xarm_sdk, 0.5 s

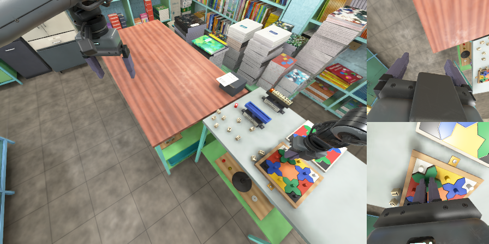R 410 -473 838, 0 0 -100, -43 -90 0, 10. L 604 214 1128, 0 0 -100, 0 -100 0, 94. Base. Camera 229 -1 1417, 53 -1 -85, -2 -100 0
right.set_servo_cartesian([409.7, -472.9, 838.3, 180.0, 0.0, -25.4])
right.set_gripper_position(95)
left.set_servo_cartesian([604.1, 214.0, 1128.5, 180.0, -0.1, 0.0])
left.set_gripper_position(850)
base.move(0.0, 0.0, 0.0)

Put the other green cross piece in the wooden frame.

right.set_servo_cartesian([409.8, -472.8, 828.5, 180.0, 0.0, -25.4])
right.set_gripper_position(4)
